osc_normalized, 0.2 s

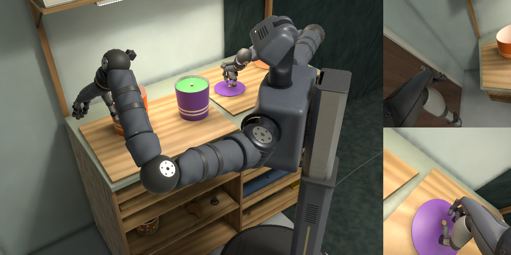R 395 -558 39, 1 1 -100, 75 -66 0, 16, tips 17 25 106, 17 69 108, 6 44 74, -10 40 66, -21 39 59. L 519 321 405, 0 0 -100, -100 0 0, 96, tips 15 12 123, 21 -106 124, 4 -106 125, -13 -107 122, -28 -104 102. Base. Camera -138 1104 1056, 34 -73 -59, -92 -38 -6

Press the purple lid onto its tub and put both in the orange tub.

[-0.005, -0.001, -0.006, 0.000, 0.000, 0.000, 0.74, 0.004, 0.026, -0.003, 0.000, -0.025, 0.000, 0.000, 0.000, 0.000, 0.000, 0.000, 0.000, 0.000, 0.000, 0.000, 0.000, 0.000, 0.000, 0.000, 0.000, 0.000, -1.00, 0.000, 0.000, 0.000, 0.000, 0.000, 0.000, 0.000, 0.000, 0.000, 0.000, 0.000, 0.000, 0.000, 0.000, 0.000, 0.000, 0.000, 0.000]
